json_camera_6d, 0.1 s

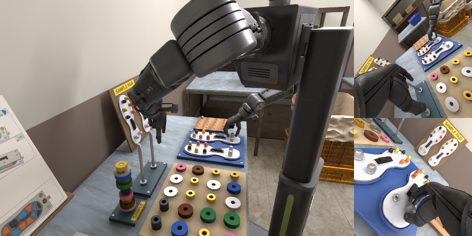R 285 86 1107, 3 91 41, -98 -4 17, 26, tips 13 20 104, 20 59 105, 5 59 105, -8 34 53, -18 33 47. L -51 56 712, 4 92 40, -14 40 -91, 38, tips 13 -5 104, 12 -73 105, 5 -36 63, -9 -33 55, -18 -33 50. Base. Camera 572, -3 -92 -40
{"right": {"position": [0.285, 0.086, 1.107], "rotation": [-0.177, 0.405, -0.897, -0.984, -0.044, 0.174], "gripper": 0.026, "thumb": [0.013, 0.020, 0.104], "index": [0.020, 0.059, 0.105], "middle": [0.005, 0.059, 0.105], "ring": [-0.008, 0.034, 0.053], "little": [-0.018, 0.033, 0.047]}, "left": {"position": [-0.051, 0.056, 0.712], "rotation": [0.990, 0.024, -0.141, -0.139, 0.402, -0.905], "gripper": 0.038, "thumb": [0.013, -0.005, 0.104], "index": [0.012, -0.073, 0.105], "middle": [0.005, -0.036, 0.063], "ring": [-0.009, -0.033, 0.055], "little": [-0.018, -0.033, 0.050]}, "base": [0.000, 0.000, 0.000]}

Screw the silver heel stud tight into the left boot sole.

{"right": {"position": [0.288, 0.084, 1.109], "rotation": [0.338, 0.365, -0.867, -0.941, 0.158, -0.301], "gripper": 0.026, "thumb": [0.012, 0.021, 0.104], "index": [0.020, 0.059, 0.105], "middle": [0.005, 0.059, 0.105], "ring": [-0.008, 0.033, 0.055], "little": [-0.018, 0.033, 0.048]}, "left": {"position": [-0.052, 0.056, 0.712], "rotation": [0.990, 0.023, -0.142, -0.139, 0.401, -0.905], "gripper": 0.037, "thumb": [0.012, -0.004, 0.104], "index": [0.012, -0.074, 0.105], "middle": [0.005, -0.036, 0.063], "ring": [-0.009, -0.033, 0.055], "little": [-0.018, -0.033, 0.050]}, "base": [0.000, 0.000, 0.000]}
